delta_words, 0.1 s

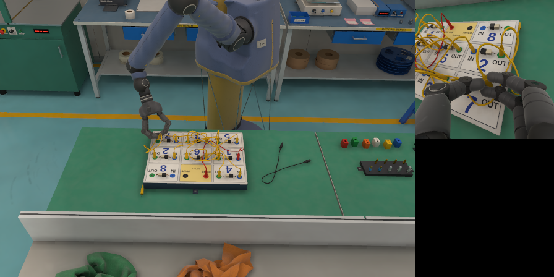R -214 1105 1185, 33 75 -57, -95 24 -22, 0, tips 0 -11 158, 15 13 160, -15 3 158. Base. Camera 1194, 1 68 73, 100 -2 0

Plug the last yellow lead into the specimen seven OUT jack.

R left 1 down 8 away 4 tipaway 0t500504497i500488493m500508504 B500500500
